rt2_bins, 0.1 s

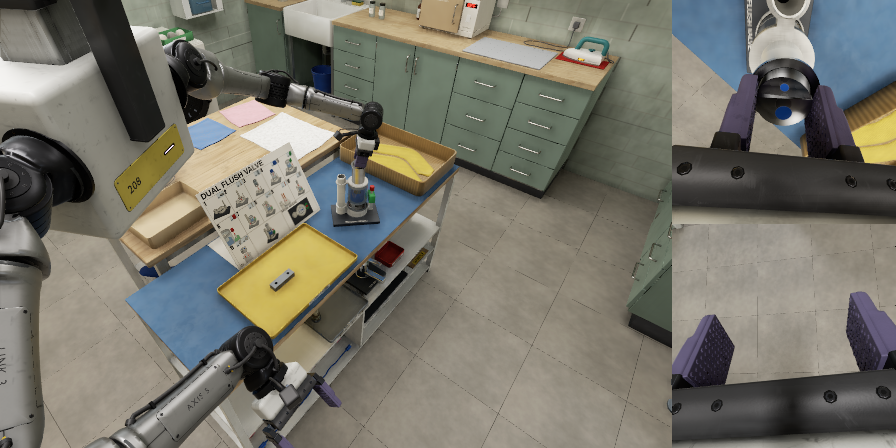R 472 -312 324, 75 -34 -57, -41 -91 0, 94. L 422 588 266, -18 -4 -98, -21 98 0, 41. Base. Camera 552 -516 1012, -14 71 -69, 98 19 0

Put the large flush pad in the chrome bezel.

0 128 128 128 128 128 128 0 128 128 128 128 128 128 114 128 128 128
